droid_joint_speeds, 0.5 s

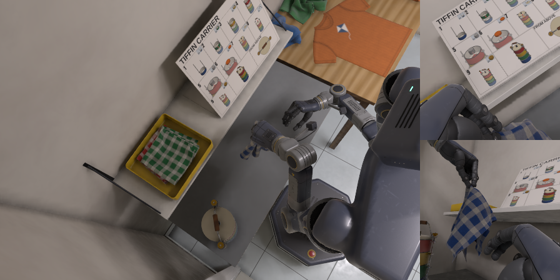R joints -9 -12 40 80 101 -93 -81, 341 -148 233, 18 86 -48, 62 28 74, 47, tips 15 16 125, 24 78 126, 7 78 125, -10 40 66, -22 39 59. L joints -25 16 -20 133 -20 -97 29, 394 6 428, 28 -19 -94, -95 11 -31, 0, tips 15 -37 125, 24 -49 125, 3 -47 124, -11 -43 56, -22 -42 51. Torso joints 794. Base. Camera 206 372 1484, 29 -21 -93, -82 -56 -13

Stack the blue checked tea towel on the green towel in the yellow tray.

[0.15, -0.21, -0.29, 0.00, 0.42, 0.12, -0.55, 0.49, 0.000, 0.000, 0.000, 0.000, 0.000, 0.000, 0.000, 0.000, 0.000, 0.000, 0.000, 0.000, 0.000, 0.000, 0.000, -0.03, 0.06, -0.01, 0.00, -0.07, -0.05, 0.04, 1.00, 0.000, 0.000, 0.000, 0.000, 0.000, 0.000, 0.000, 0.000, 0.000, 0.000, 0.000, 0.000, 0.000, 0.000, 0.000, 0.000, 0.000, 0.000, 0.000]
